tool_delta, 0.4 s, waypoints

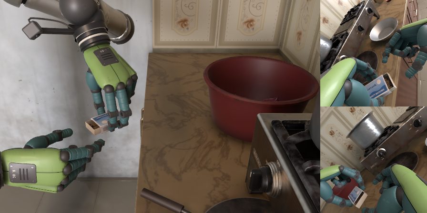R -138 338 467, 45 18 88, 89 0 -45, 37, tips 15 11 125, 15 82 126, 6 44 75, -10 40 66, -21 39 60. L -97 333 528, 1 100 -2, -62 2 78, 35, tips 15 -20 124, 24 -69 126, 6 -70 125, -10 -42 56, -22 -42 51. Camera 547, 0 50 87, 100 0 0

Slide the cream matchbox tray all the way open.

R505508528477491505501t501499500i500501500m500500500r500500500l501500500 L479491500500500477486t501491498i499505499m500503499r500500500l500500500
